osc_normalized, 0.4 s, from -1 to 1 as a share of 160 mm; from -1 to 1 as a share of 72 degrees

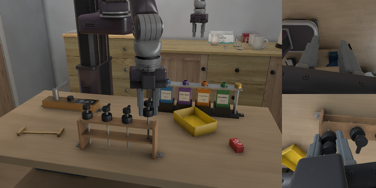R 314 -604 146, 0 0 -100, -95 -31 0, 29. L 365 366 202, 0 0 -100, 99 -17 0, 39. Base. Camera 482 -1217 453, -27 89 -38, 96 29 -2

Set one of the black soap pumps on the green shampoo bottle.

[0.070, 0.103, 0.504, 0.002, -0.004, 0.499, 0.49, -0.001, 0.002, 0.000, 0.000, 0.000, 0.000, 0.18, 0.000, 0.000, 0.000]
